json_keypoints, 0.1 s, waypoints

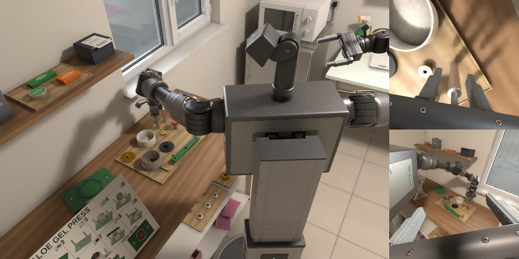R 375 -235 556, -4 99 -15, 92 10 38, 110. L 587 534 72, 0 0 -100, 98 18 0, 44. Base. Camera -723 218 1156, 74 6 -66, 2 -100 -7
{"right": {"points": [379.4, -353.3, 574.3, 314.7, -241.0, 531.6, 434.4, -228.6, 580.7]}, "left": {"points": [587.1, 533.6, 192.2, 617.9, 539.9, 72.1, 555.4, 528.5, 72.3]}, "base": [0.0, 0.0, 0.000]}

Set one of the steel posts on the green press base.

{"right": {"points": [378.5, -353.7, 574.1, 313.8, -241.4, 531.4, 433.5, -229.0, 580.5]}, "left": {"points": [587.3, 534.9, 192.5, 598.9, 537.2, 72.5, 575.7, 533.1, 72.5]}, "base": [0.5, 0.0, 0.000]}
